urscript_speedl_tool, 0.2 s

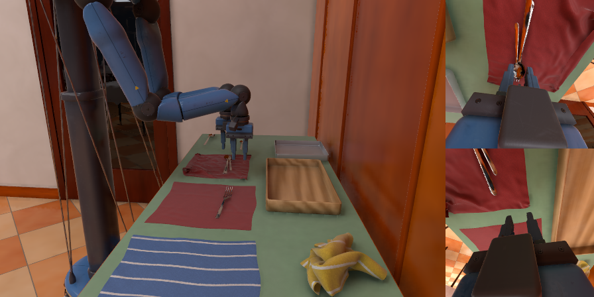R 59 375 1140, 0 100 0, 99 0 -13, 30. L 18 387 1312, 0 100 0, -99 0 13, 26. Base. Camera 468, 0 29 96, 100 1 0

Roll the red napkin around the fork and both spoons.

speedl(in_tool([0.023, 0.004, 0.010, 0.00, 0.00, 0.00]), a=5) # right
rq_move(173) # right
speedl(in_tool([-0.057, -0.049, -0.018, 0.00, 0.00, 0.00]), a=5) # left
rq_move(185) # left
set_base([0.000, 0.000, 0.00])
